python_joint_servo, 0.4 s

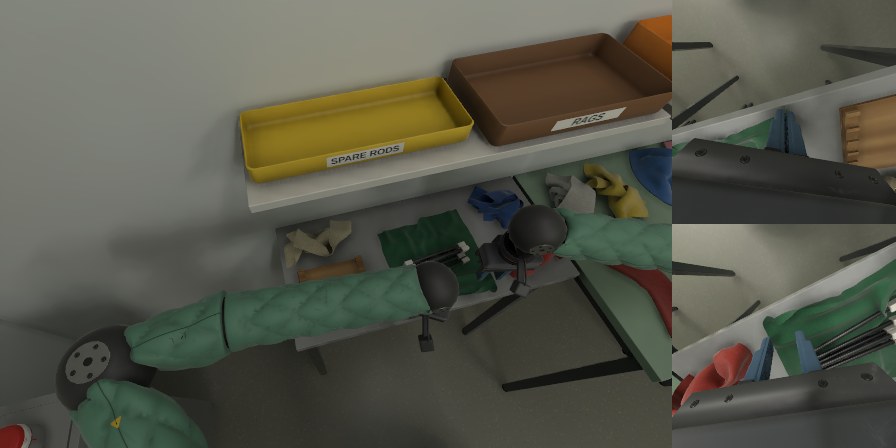R joints 80 51 -76 125 88 -98 -97, 624 -182 52, 1 0 -100, 18 98 0, 32. L joints 95 35 -97 126 85 -82 -118, 590 12 17, 8 -5 -100, 49 87 0, 2. Torso joints 455. Base. Camera 417 211 748, 52 -9 -85, -21 -98 -3
right.servo_j([1.404, 0.897, -1.330, 2.183, 1.532, -1.713, -1.687])
right.gripper.move(0.032)
left.servo_j([1.656, 0.605, -1.694, 2.196, 1.491, -1.424, -2.055])
left.gripper.move(0.002)
torso.move(0.455)
base.move(0.000, 0.000, 0.000)

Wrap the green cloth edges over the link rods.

right.servo_j([1.401, 0.915, -1.327, 2.196, 1.542, -1.716, -1.801])
left.servo_j([1.656, 0.606, -1.694, 2.196, 1.491, -1.424, -2.057])
left.gripper.move(0.000)
